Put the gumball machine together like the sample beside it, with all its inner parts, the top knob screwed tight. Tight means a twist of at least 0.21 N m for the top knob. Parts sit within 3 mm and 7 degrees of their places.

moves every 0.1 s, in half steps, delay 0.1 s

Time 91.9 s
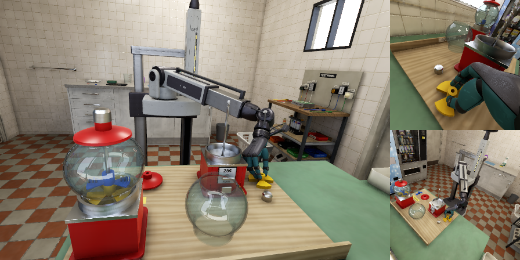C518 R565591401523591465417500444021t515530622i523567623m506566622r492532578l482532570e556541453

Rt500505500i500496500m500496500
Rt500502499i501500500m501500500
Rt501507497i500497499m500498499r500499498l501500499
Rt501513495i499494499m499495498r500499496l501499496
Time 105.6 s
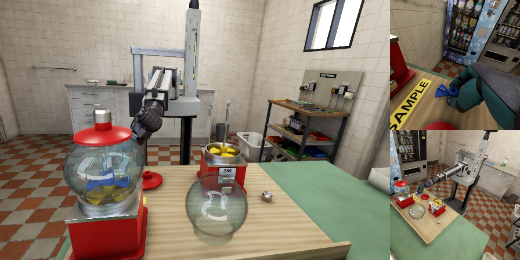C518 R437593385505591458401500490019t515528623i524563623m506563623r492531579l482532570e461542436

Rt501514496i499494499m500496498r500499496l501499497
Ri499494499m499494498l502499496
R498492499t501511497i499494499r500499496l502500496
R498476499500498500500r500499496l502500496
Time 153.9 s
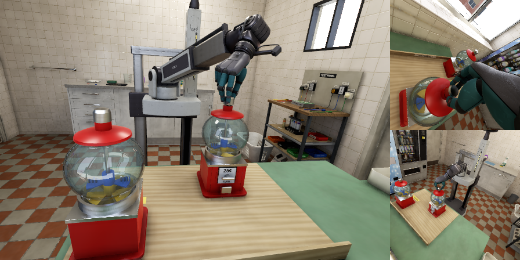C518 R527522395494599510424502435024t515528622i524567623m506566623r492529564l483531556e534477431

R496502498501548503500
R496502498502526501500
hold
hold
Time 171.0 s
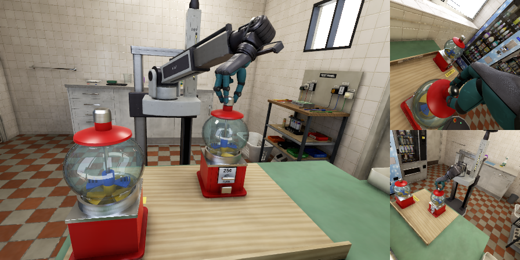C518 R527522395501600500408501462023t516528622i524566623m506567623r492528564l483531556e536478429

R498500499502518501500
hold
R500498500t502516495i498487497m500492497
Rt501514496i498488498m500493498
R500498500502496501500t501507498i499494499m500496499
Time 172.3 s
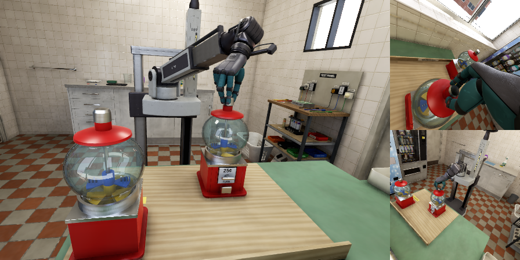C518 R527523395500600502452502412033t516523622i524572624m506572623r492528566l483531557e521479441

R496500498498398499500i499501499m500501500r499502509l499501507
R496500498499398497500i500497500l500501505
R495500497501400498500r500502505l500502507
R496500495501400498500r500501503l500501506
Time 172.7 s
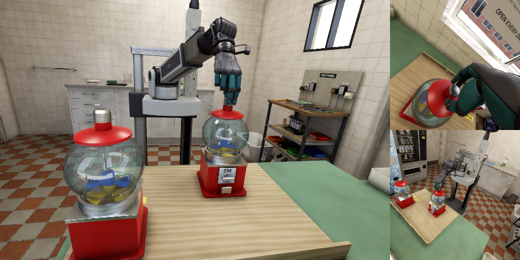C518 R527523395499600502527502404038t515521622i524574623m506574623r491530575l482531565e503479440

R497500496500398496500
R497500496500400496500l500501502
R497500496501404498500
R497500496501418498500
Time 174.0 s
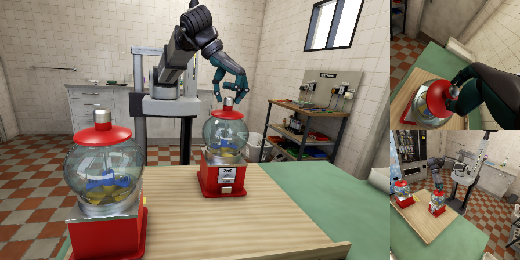C518 R526522395500600502599500488033t515523622i524570623m506572623r491531578l482532570e492479417

Rt500504500i500493499m500495500
Rt500504500i499498500m500499500
Rt500503499i499495499m500498499
Rt501511497i499491499m500494498r500499497l501500498
Rt502517494i498487497m500490496r500499496l502499496
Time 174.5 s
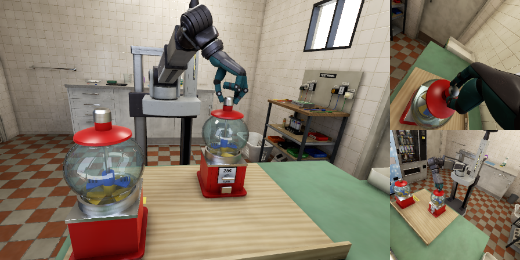C518 R527522395500600502599500488025t515527622i524567623m506568623r491531578l482532570e492479417

R496500498500512500500t502519493i498487497m500490496r500499496
R496500498500536500500t502519493i498486497m500489496r500499496l502499496
R498500499500562500500m500490497r500499496l501499496
R498500499500584500500r500499496l501499496
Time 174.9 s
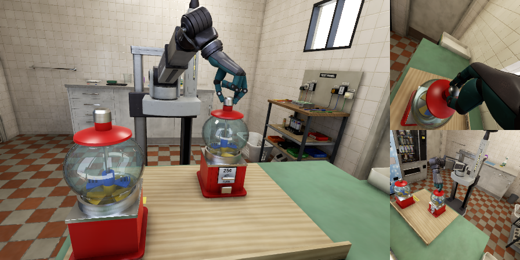C518 R527523395500600502593501463023t514528622i525565623m506567623r492530573l483530564e492479424

R496500498499598502500r500499496l501499496
R496500500499602502500i497488497r500499496l501500497
R497500501500604500500r500499496
R497500501500604500500t504519494r500499496l500501498
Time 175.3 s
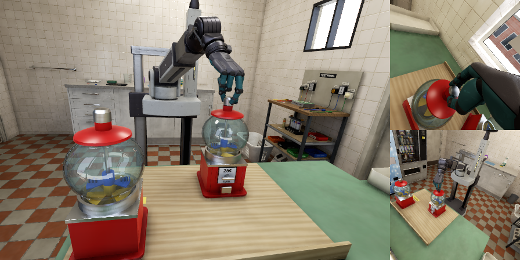C518 R527523395501600502532502405023t514528621i525566623m506568623r492528569l484530559e502479439

R498500499499602502500
R498500499501602503500i497486497m499489496r500500496l500501499
R498500499501604503500
R498500499501604503500
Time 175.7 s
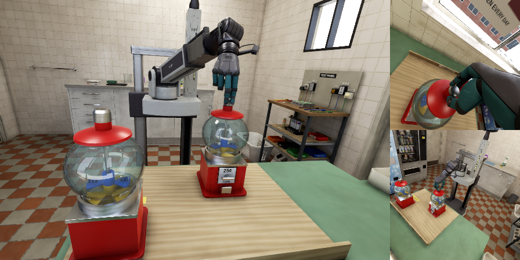C518 R527523394501600501465502406023t515528622i524565623m506567623r492528566l483531557e519479442

R498500499501602503500
R498500499502598501500
R500500500504584502500
R499498502504564502500
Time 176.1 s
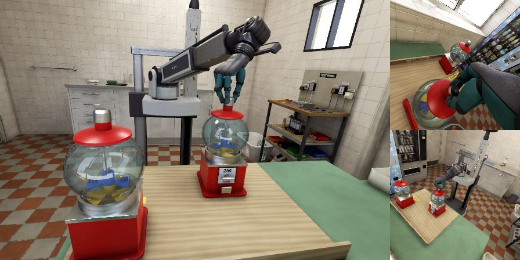C518 R527523394501600500410501457023t515527622i524565623m506567623r492528566l483531557e535478431

R499498502502540501500
R500500500502518501500
hold
R499498502
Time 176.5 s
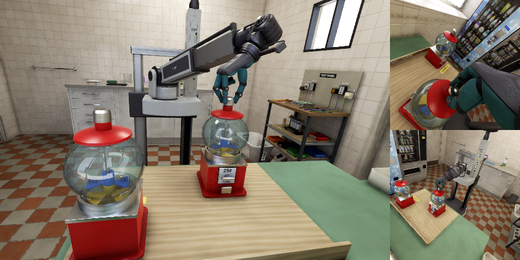C518 R527523394500600500405500470023t515527622i524565623m506567623r492528566l483531557e538478426

hold
R500498500503496499500t502510497i499494499m500496499l501500500
R500498500503492499500t499500500i500499500m500501500r500500501l500499500
R499500502500478500500t500499500i500501500r500500501l499500500
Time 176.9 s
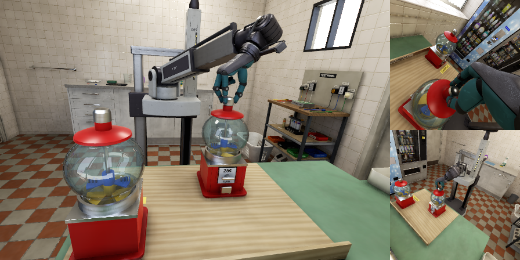C518 R527523394500600501405500467025t515527622i524566623m505568623r492528566l483531557e538478427

R499500502500460500500r500500499l500500501
R500500500501438498500t500499500i499500500m500500499r500500499l500501500
R498500499501416498500i499500500m500501500
R497500501500402500500t500495500i500504500m500505500r500500501l500500501
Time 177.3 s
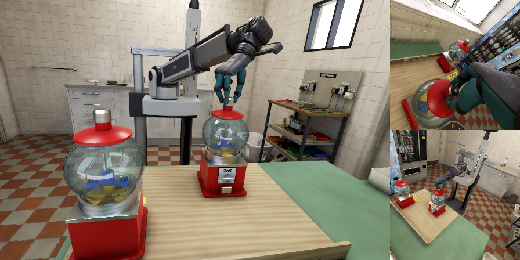C518 R527523394500600501429501430028t515525622i524568624m505569623r492528566l483531557e530478436

R497500501500398500500i500508499m500507500r500502505l500500506
R497500501499396497500t500497500i500507499m501504500r500501506l500500509
R496498498499396497500i500502499m501500500r500500505l500500505
R495498497499398497500i500499499r499500505l500500505
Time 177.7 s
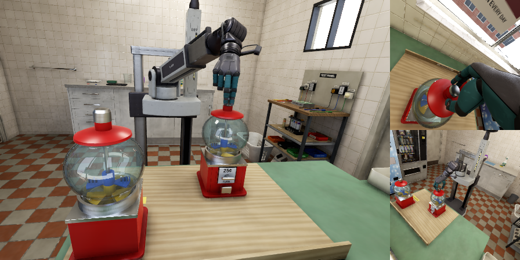C518 R527523395500600502498502400038t515521622i524575623m506574623r492529572l483531564e512479443

R495500497499398497500l500500505
R495500497499398497500i500499500
R497500496499398497500r500501502
R497498496499400497500r500501501l500501502
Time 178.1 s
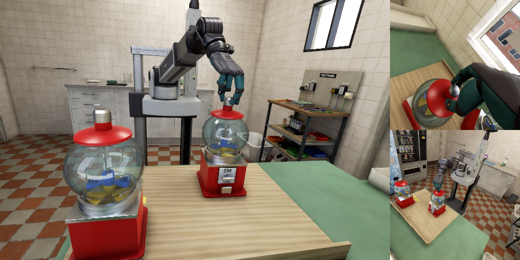C518 R527523395499600502575502433037t515521622i524574623m506573623r491530577l482531568e497479434

R497498496501402498500r500501501
R497500496501416498500r500501501l500501502
R497500496502436496500
R497498496501458498500
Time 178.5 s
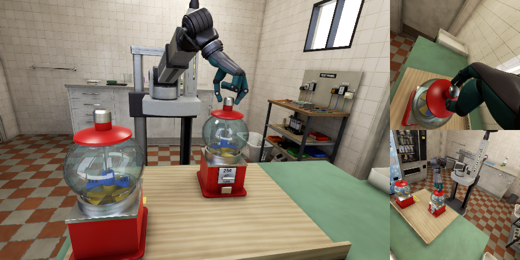C518 R526523395499600502599501483037t515521622i524574623m506573623r491531578l482532570e492479419

Rl500501501
R498500499501496498500
hold
hold
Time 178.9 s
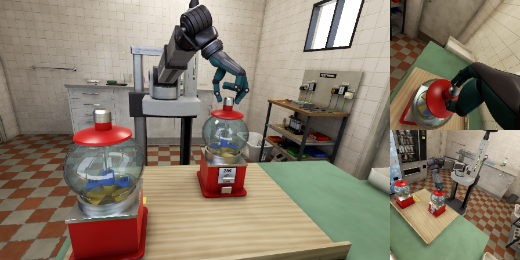C518 R526523395500600502599500487037t515521622i524574623m506573623r491531579l482532570e492479417

Rt500504500i500497500m500497500
Rt500505500i500495500m500495500
Rt500505500i500495500m500495500
Rt500504500i500495500m500495500
Rt500504500i500495500m500501500
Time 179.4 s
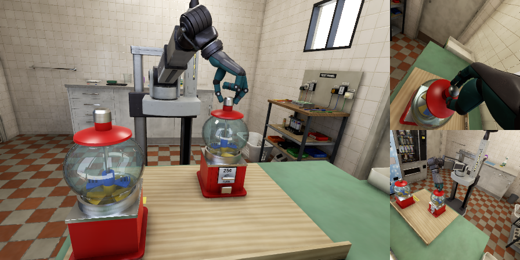C518 R526523395500600502599500487027t515526622i524568623m506569623r491531579l482532570e492479417

Rt500502499i500498500m500498499
Rt501510497i499496499m500494498r500499497l501500498
Rt501514495i499493498m500491497r500499496l501499496
R498500499500512500500t501513496r500499496l502499496
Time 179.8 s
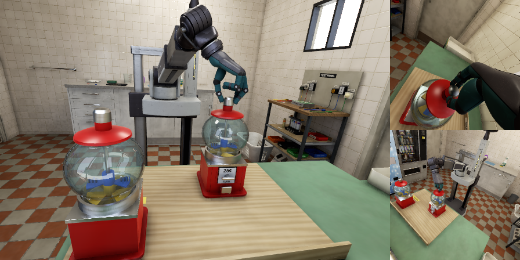C518 R526523395500600502599500487025t515528622i524567623m507568623r491531576l482532568e492479417

R498500499500534500500t501513496i499492498r500499496l502499496
R498500499499560502500i499493499m499492498r500499496l501500496
R498500499501586503500r500499496l501499496
R498500499500598500500t502514496r500499496l501499496
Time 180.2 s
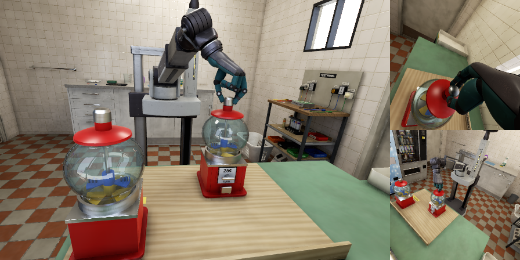C518 R527523395500600502589501455024t514528621i524567623m506568623r492530573l483531563e494479428

R498500499498602499500t503516495i498491498m500491497r500499496l501500496
R498500499499602502500t503518494i498490498m500490497r500499496l500500497
R500500500499602502500t503519494r500499496
R500500500499604502500r500500496l500500498
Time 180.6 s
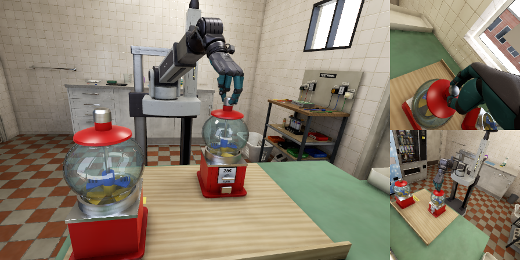C518 R527523395501600502523502403024t514528621i524567623m506568623r492528568l483530558e506479441

R498500499499604502500m500489496
R498500499501604503500
R499500497501604503500t504518494i498489497r500500497
R499500497501600503500
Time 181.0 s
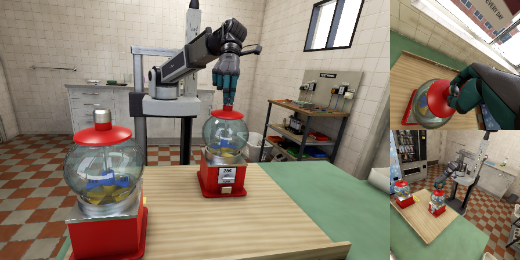C518 R527523395501600501456501410024t515529622i524567623m506568623r492528566l483531557e524479440

R499500497502596501500
R499500497502584501500
R499500497502564501500
R498498499502540501500
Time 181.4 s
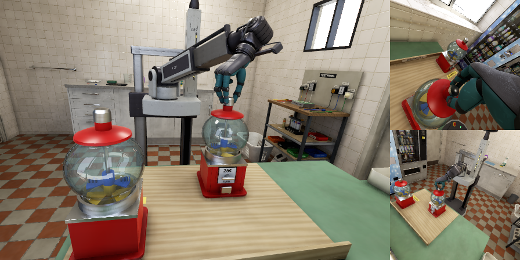C518 R527523395501600500410501457024t515528622i524567623m506568623r492528565l483531556e536478429

R498498499504518502500
hold
hold
R498500499500500500500
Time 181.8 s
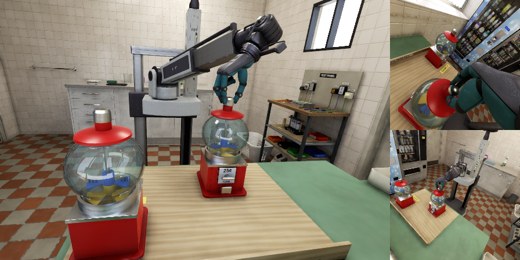C518 R527523395500600501405500469024t515528622i524567623m506567623r492528565l483531556e538478427

hold
R498498499500498500500t501509497i499495499m500495498r500500499
R498498499500492500500t500499500i500501500m500501500r500500501
R498500499500480500500r499500500
R498500499501462498500r500500499
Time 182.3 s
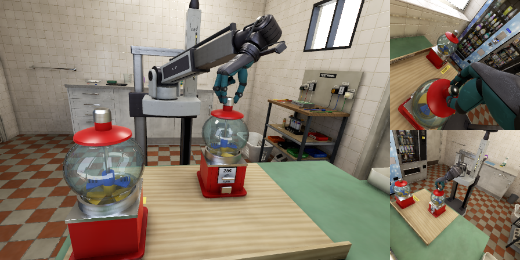C518 R527523395500600501408500462027t516527622i524569623m506569623r492528565l483531556e537478428

R496500498501440498500t500499500i499500500m500501500r500500499
R496500498500416500500i500501500
R497500501498402499500t500495500i500504500m500504500r500501500
R496500500499400497500i500505500r500501505l499500505
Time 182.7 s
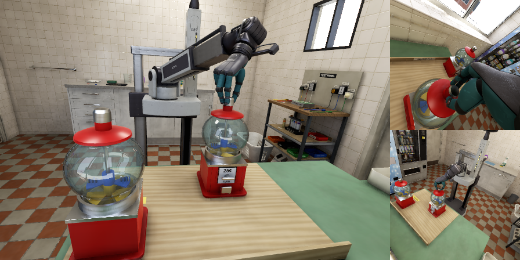C518 R527523395500600502445501417031t516525622i524571623m506571623r492528565l483531556e525479439

R496500498499400497500t499496500i500503500r500501506l500499507
R496500498499398497500r500500506l499501509
R496500498499398497500r500500505l500501505
R496500498499400497500r499501503l500501503
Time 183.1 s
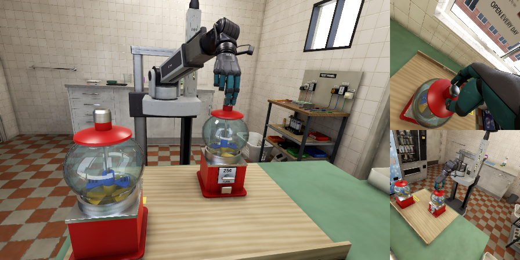C518 R527523395500600502518502402037t515521622i524574623m506574623r492529573l482531565e507479442

R496500498499400497500r499501502l500501502
R496500495501398498500r500501502l500501502
R496500495501400498500r500501502l500501502
R497500496502404496500r500501502l500501502
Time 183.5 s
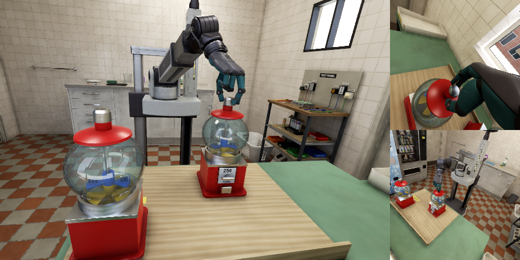C518 R526523395499600501581502442037t515521622i524574623m506574623r492530576l482532567e494479430

R499500497502418496500l500501504
R497500496501438498500r500501501l500500503
R496500498503460499500
R498500499503482499500
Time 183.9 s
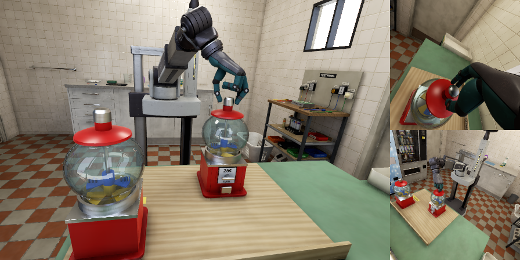C518 R526523395500600502599500488037t515521622i524574623m506574623r492531578l482532570e492479417

hold
hold
Rt500502500i500498500m500497500
Rt500505500i500495500m500494500
Rt500505500i500495500m500494500
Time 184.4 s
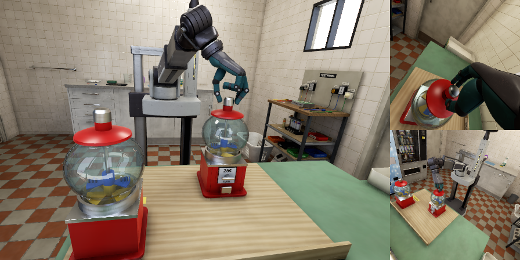C518 R526523395500600502599500488035t515522622i524573623m506572623r492531578l482532570e492479417

Rt500505500i500495500m500494500
Rt500504500i500495500m500499499
Rt500499500i500495500m500500499
Rt500504499i499498500m500495499
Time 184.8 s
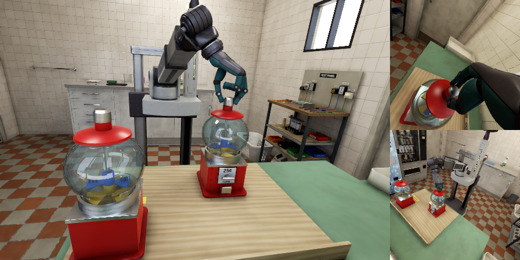C518 R527523395500600502599500488027t515526622i524568623m506569623r492531578l482532570e492479417

Rt501511497i499495499m500491498r500499496l501500498
R496500498500504500500t501515495i499493498m500490497l502499496
R496500498500524500500t501514496r500499496
R498500499500548500500t501515496i499492498m499489497r500499496l502499496
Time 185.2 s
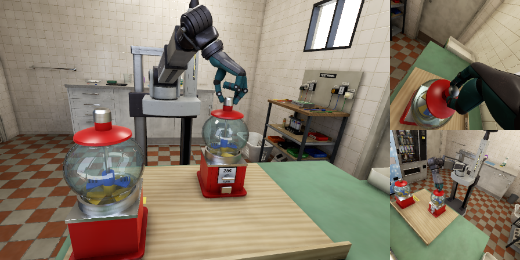C518 R527523395500600502599500484025t515527622i524567623m507568623r492531576l483531567e492479419

R498500499500574500500r500499496l501499496
R498500499499592502500r500499496l501499496
R498500499499600502500t503517494i498491498m500489496r500499496l501499496
R498500499500604500500t503519493i498490498m500488495r500499496
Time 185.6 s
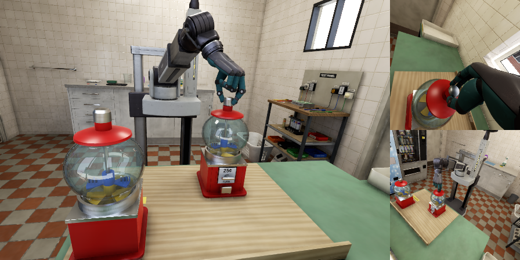C518 R527523395500600502573502432024t514528622i524566623m506567624r492529571l484530562e497479434

R498500499500604500500t503520493m500487495r500499496l500500498
R498500499499602502500r500499496
R498500499499602502500r500499496l500501499
R498500499499604502500
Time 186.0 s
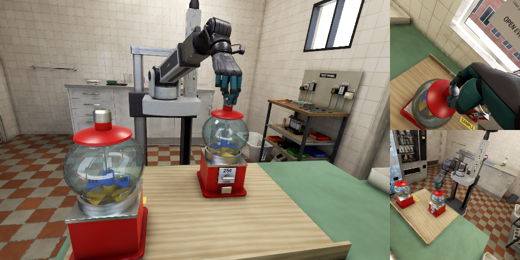C518 R527523395501600502504502400024t514528622i524566623m507567623r492528568l483530559e512479443

R498500499501604503500r500500497l500501499
R498500499501604503500
R499500497501600503500
R499500497502592501500
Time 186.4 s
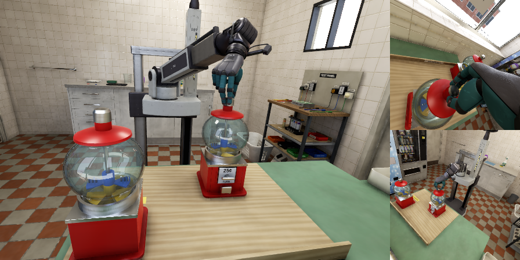C518 R527523395501600500432501427024t515528622i524566623m507567623r492528565l483531557e530479436

R498500499502574501500t503519493r500501498l501500500
R498500499504552502500
R499498497504528502500
hold
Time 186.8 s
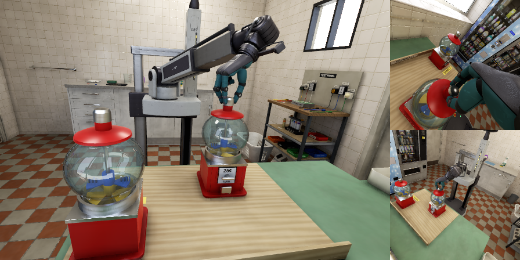C518 R527523394500600500405500469024t515528622i524566623m507567623r493529564l483531557e538478427

R498500499
hold
Rt503515496i499492499m499490497
R498498499500496500500t501505499i499497500m500497499r500500499
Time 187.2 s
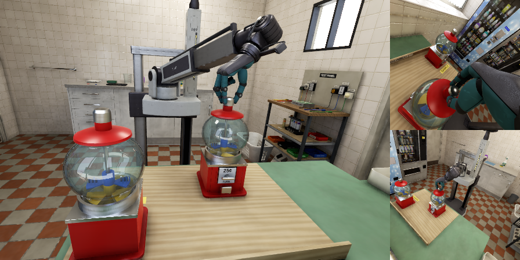C518 R527523394500600501405500469024t515528622i524566623m507567624r493529564l483531557e538478426

R498500499500488500500t500499500i500500499m500501500r500499500
R498500499501470498500i500501500r499500500
R498500499501452498500t499499500i500501500r500501500
R498500499498428499500i500502500m500500499
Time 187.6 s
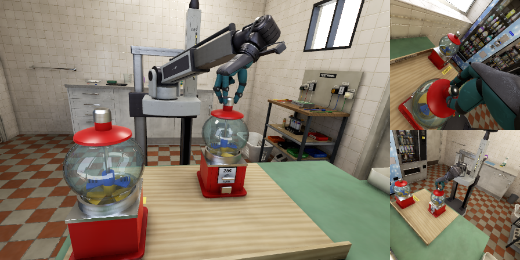C518 R527523394500600501411501454028t515526622i525568624m506569624r492528565l483531557e535478431

R497500501498408499500t499497500i500505500m500503500r500500499
R496500500501400498500t500495500i500505499m500506499r499500503l500500502
R496500498501398498500t500496500i499503499r499501505l499500505
R496500498499398497500m500502500r499501506l499501510
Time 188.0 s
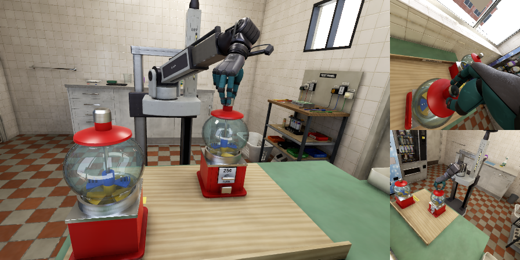C518 R527523395500600502470502405037t514522622i524573623m507575623r492529568l483531559e519479441

R496500498499398497500r500500503l500501506
R496500498499400497500t501500500m500499500r500501503
R496500498499400497500r500501503l500501502
R496500498499398497500
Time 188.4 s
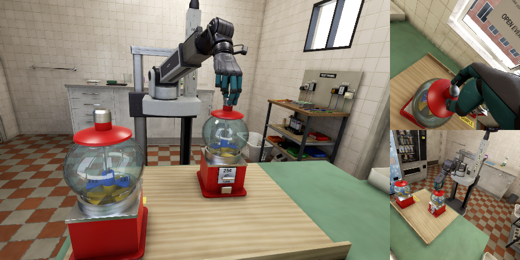C518 R527523395499600502536503407037t515521622i524573623m507574623r492530573l482531565e502479439

R496500495499400497500r499501503l500501502
R496500495502404496500r499501503l500501502
R497500496502410496500l500501502
R497498496501426498500r500500502l500500504
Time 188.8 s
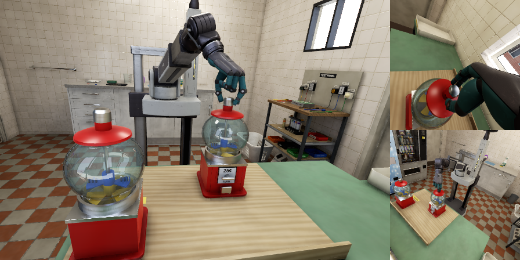C518 R527523395499600501593501463037t515521622i523573623m507574623r491532577l482533568e492479424

R497500496503446499500
R497500496503472499500
R498500499
hold
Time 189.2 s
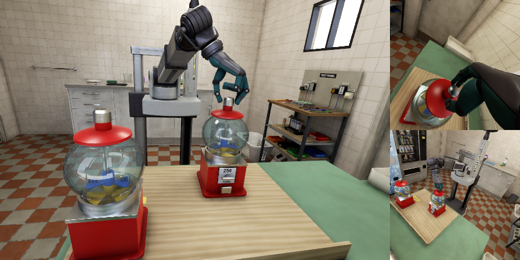C518 R526523394500600501599501488037t515521622i523573623m507574623r491531578l482532570e492479417

hold
R499500497t500502500m500498500
Rt500505500i500497500m500495500
Rm500495500
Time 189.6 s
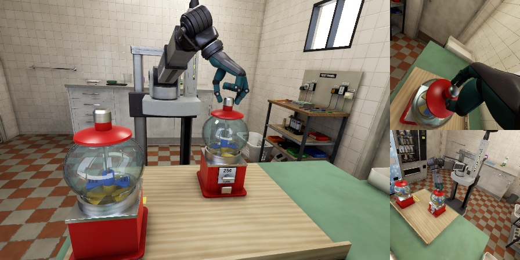C518 R526523394500600502599501487034t515523622i523573623m506572623r491531578l482532570e492479417

Rt500504500i500497500m500495500
Rt500504500i500497500m500495500
Rt500499500i500497500m500499500
Ri500497500
Ri500496500m500500499
Rt500506499i500499500m500496499r500500499
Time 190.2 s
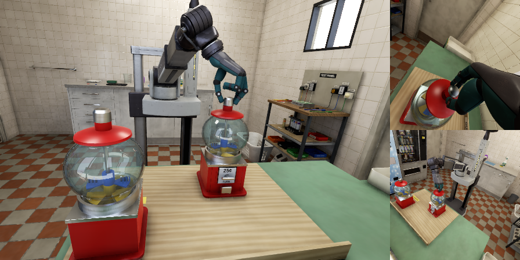C518 R527523394500600502599501487028t515525622i524568623m507569623r491531578l482532570e492479417

Rt501513497i499496499m499492498r500499496l501500498
R496500498500502500500t501518494i499493498m499489496l502499496
R498500499500522500500t501514496i499494499m500491497r500499496
R498500499500548500500r500499496l502499496
R498500499500574500500i499494499r500499496l501499496
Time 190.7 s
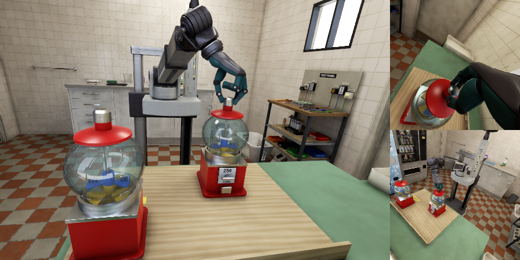C518 R526523394500600502597501475024t515528622i524567623m506567623r491530575l483531566e492479421

R498500499500592500500t502515495i499493498m500491497r500499496l501499496
R499500502500602500500t502517494i499492498m499490496r500499496l501500496
R499500502499604502500t503519493i499491498m499489496r500499496l501500497
R500500500499602502500t503518494r500499496l501500497
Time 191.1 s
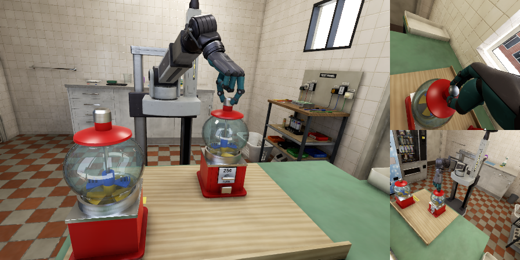C518 R527523395500600503558502419024t514528621i524567623m506567623r492529570l484530561e500479438

R498500499499602502500m500488496r500499496
R498500499499604502500r500500496l500500498
R501500498499604502500
R501500498499604502500
